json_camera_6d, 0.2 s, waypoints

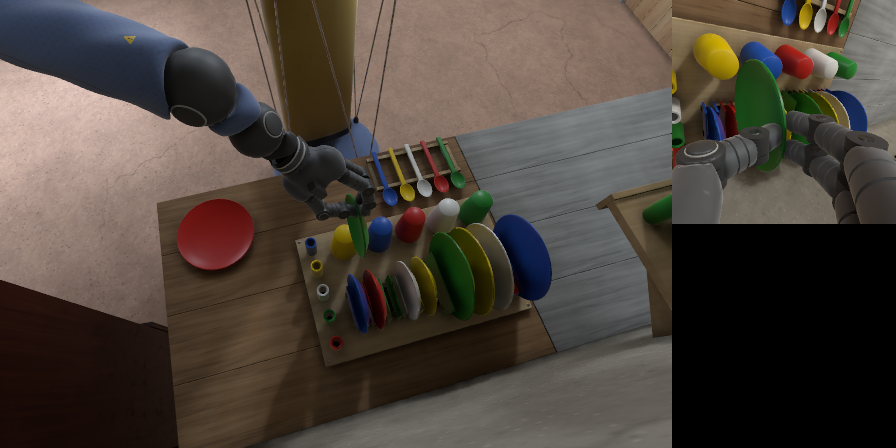R 39 -34 717, 58 37 73, 78 -53 -35, 0, tips 0 -12 176, 15 9 177, -15 9 177. Base. Camera 927, 1 -39 -92
{"arm": {"position": [0.039, -0.034, 0.717], "rotation": [-0.255, -0.766, 0.590, 0.777, -0.526, -0.347], "gripper": 0.000, "thumb": [0.000, -0.012, 0.176], "index": [0.015, 0.009, 0.177], "middle": [-0.015, 0.009, 0.177]}, "base": [0.000, 0.000, 0.000]}

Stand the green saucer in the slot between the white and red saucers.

{"arm": {"position": [0.091, 0.000, 0.714], "rotation": [-0.248, -0.765, 0.594, 0.769, -0.528, -0.360], "gripper": 0.000, "thumb": [0.000, 0.001, 0.170], "index": [0.015, 0.002, 0.175], "middle": [-0.015, 0.002, 0.175]}, "base": [0.000, 0.000, 0.000]}
